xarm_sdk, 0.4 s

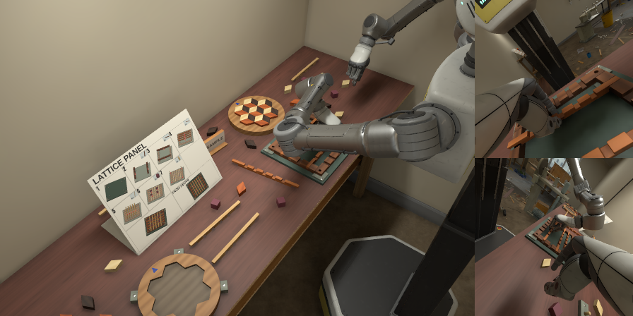R 491 -372 931, 0 5 -100, -3 100 5, 15, tips 15 29 135, 17 73 135, 7 47 80, -11 44 71. L 433 -54 835, -11 3 -99, 99 0 -11, 0, tips 17 -41 133, 18 -62 135, 7 -48 67, -11 -46 60. Base. Camera -44 1077 1966, 45 -54 -71, -78 -62 -2
right.set_servo_cartesian([490.8, -371.7, 931.0, 177.0, -0.1, -178.1])
right.set_gripper_position(122)
right.move_thumb(15.0, 28.8, 134.5)
right.move_index(16.8, 73.0, 135.0)
right.move_middle(6.9, 46.8, 79.9)
right.move_ring(-10.9, 43.6, 70.9)
left.set_servo_cartesian([432.8, -54.1, 834.8, -173.8, -1.6, 89.6])
left.set_gripper_position(0)
left.move_thumb(17.1, -41.2, 133.1)
left.move_index(17.6, -62.2, 135.3)
left.move_middle(7.3, -48.4, 67.5)
left.move_ring(-10.7, -46.3, 60.1)
base.move(0.0, 0.0, 0.0)

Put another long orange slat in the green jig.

right.set_servo_cartesian([490.9, -371.7, 930.8, 177.0, -0.1, -178.1])
right.set_gripper_position(121)
right.move_thumb(15.0, 28.8, 134.6)
right.move_index(16.4, 73.0, 135.0)
right.move_middle(6.7, 46.9, 79.9)
right.move_ring(-10.9, 43.9, 70.2)
left.set_servo_cartesian([432.4, -54.3, 845.7, -173.8, -1.6, 89.6])
left.move_thumb(19.1, -79.1, 113.1)
left.move_index(27.4, -16.0, 104.4)
left.move_middle(7.3, -48.4, 67.8)
left.move_ring(-10.7, -46.1, 60.3)
